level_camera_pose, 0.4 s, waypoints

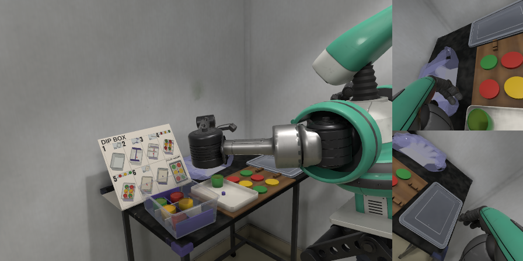R 560 342 1237, 0 100 1, -66 -1 75, 96, tips 15 -12 123, 21 106 124, 4 106 125, -13 107 122, -28 104 102. L 66 422 1130, 0 100 -1, -26 -1 -97, 52, tips 15 -13 124, 24 -81 125, 6 -81 125, -10 -40 66, -21 -39 59. Base. Camera 1341, -1 24 97, 100 5 0
R640585559500600501434499575096t500500500i500500500m500500500r500500500l500500500 L517605532500600499474499403052t500500500i500500500m500500500r500500500l500500500 B500500500

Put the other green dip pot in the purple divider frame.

R640586559 L517611532500600499474499403064t500506500i500495500m500494500l500500499
